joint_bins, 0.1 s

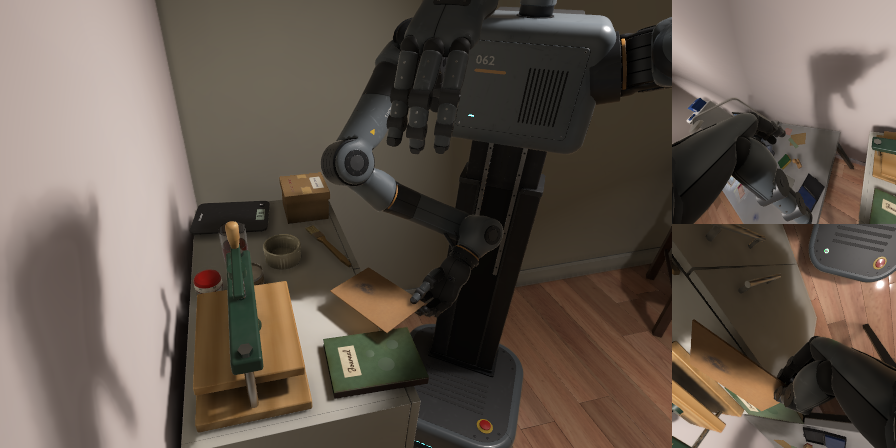R joints 49 23 -124 108 3 -108 -27, 343 -101 45, 91 -41 0, 0 0 -100, 0, tips 17 39 123, 24 53 125, 6 54 124, -13 48 120. L joints 108 36 -65 68 -105 89 -126, 603 -64 543, 0 0 -100, -100 0 0, 96, tips 17 13 122, 29 -106 123, 6 -107 125, -18 -107 121. Torso joints 759. Camera 1056 45 700, -76 -36 -54, -42 91 0

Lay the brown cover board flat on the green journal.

136 130 117 132 117 140 123 0 128 128 128 128 128 128 128 128 128 128 128 128 128 128 128 128 128 128 128 255 128 128 128 128 128 128 128 128 128 128 128 128 128
